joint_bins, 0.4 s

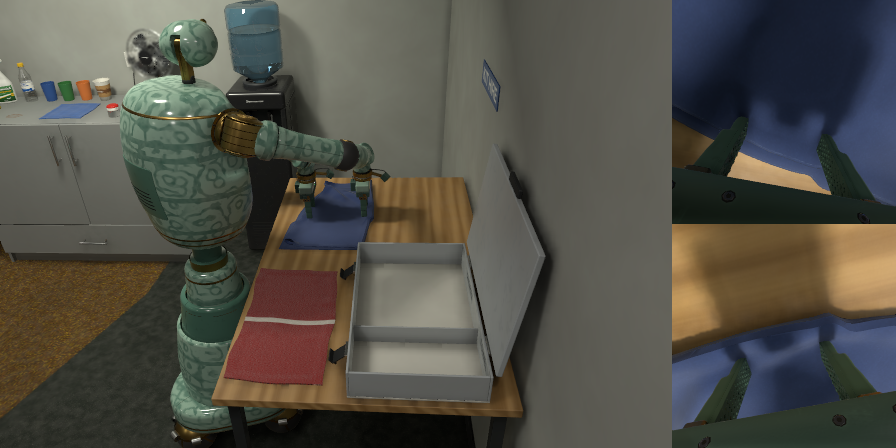R joints 72 24 -95 60 -126 79 -114, 547 -200 25, 2 -2 -100, -74 -67 0, 72. L joints 64 0 -94 73 86 -91 57, 408 -59 24, 3 -2 -100, -74 -67 -1, 72. Torso joints 390. Base. Camera -675 -1416 997, 57 64 -52, 73 -68 -5

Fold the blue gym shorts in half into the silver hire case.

125 125 128 120 129 124 125 166 125 126 128 122 125 132 123 166 128 128 128 128
